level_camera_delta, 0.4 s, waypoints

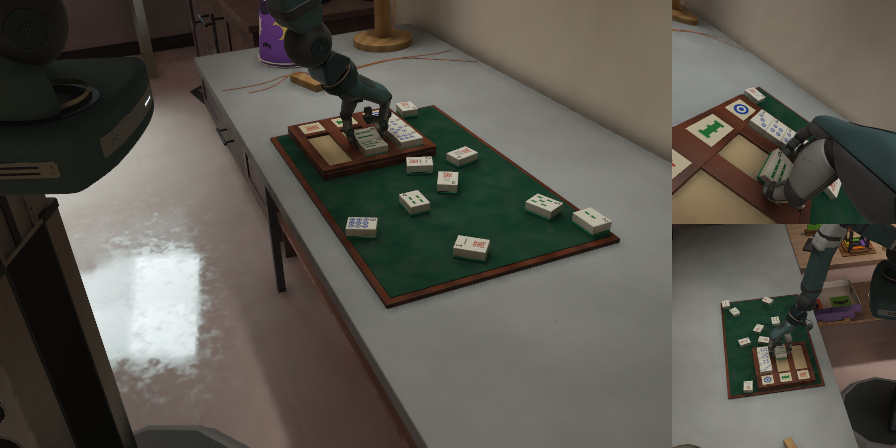R 29 493 1095, -6 98 17, 94 -1 35, 26, tips 15 18 124, 15 74 125, 7 45 63. Base. Camera 1412, -3 53 85, 100 6 0

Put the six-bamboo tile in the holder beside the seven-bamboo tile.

R498505502500500500485t501508499i500494499m500500500 B500500500
